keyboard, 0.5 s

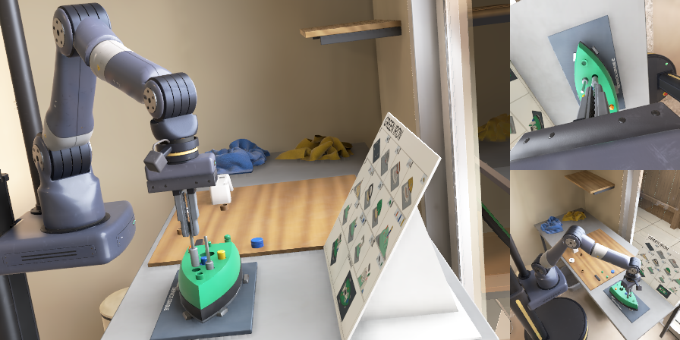R -150 326 1060, 0 100 0, -100 0 3, 4. Base. Camera 1269, -3 22 97, 99 12 0

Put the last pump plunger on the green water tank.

> a1 f9 s1 x4
